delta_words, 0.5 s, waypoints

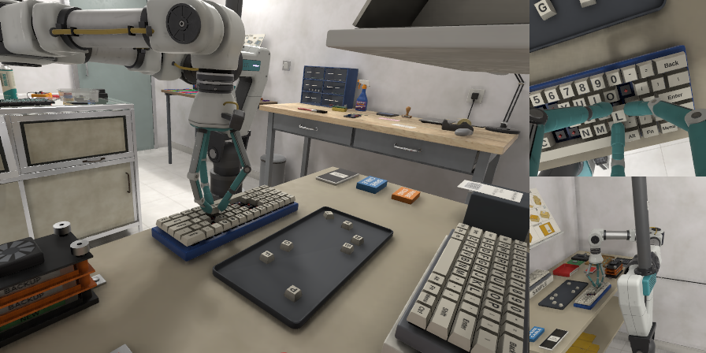R -79 244 533, 0 100 0, -100 0 -4, 16, tips 0 -13 200, 12 7 199, -13 8 200. Base. Camera 300, 2 33 95, 100 -7 0

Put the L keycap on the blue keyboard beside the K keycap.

R right 1 down 6 tipaway 0 close 15t500502500i499499499m502498499 B500500500
